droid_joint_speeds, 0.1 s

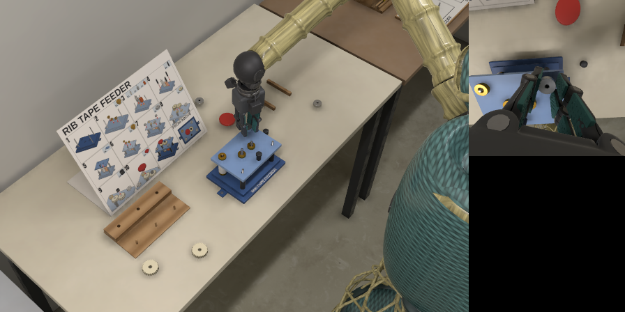R joints 123 36 56 113 -70 -69 -81, 670 -106 128, 0 0 -100, -56 -83 -1, 24. Torso joints 570. Base. Camera 154 985 1486, 28 -56 -78, -89 -46 0

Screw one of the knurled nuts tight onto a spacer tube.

[-0.02, -0.01, -0.02, 0.01, -0.03, 0.04, 0.02, 0.88, 0.000, 0.000, 0.000, 0.00]
